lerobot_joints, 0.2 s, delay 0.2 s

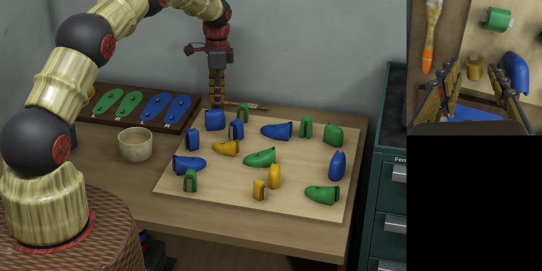R joints 10 56 16 49 0 58 63, 813 -139 843, 1 0 -100, -96 -29 -1, 43. Torso joints 225. Base. Camera -886 -600 1822, 81 24 -53, 27 -96 -2
{"j1.pos": 10.2, "j2.pos": 56.2, "j3.pos": 16.5, "j4.pos": 48.9, "j5.pos": 0.2, "j6.pos": 57.5, "j7.pos": 62.6, "grip.pos": 32, "t1.pos": 225.2, "forward.pos": 0.0, "left.pos": 0.0, "turn_left.pos": 0.0}

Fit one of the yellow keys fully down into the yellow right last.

{"j1.pos": 10.1, "j2.pos": 56.3, "j3.pos": 16.6, "j4.pos": 48.9, "j5.pos": 0.2, "j6.pos": 57.3, "j7.pos": 62.6, "grip.pos": 32, "t1.pos": 225.2, "forward.pos": 0.0, "left.pos": 0.2, "turn_left.pos": 0.0}
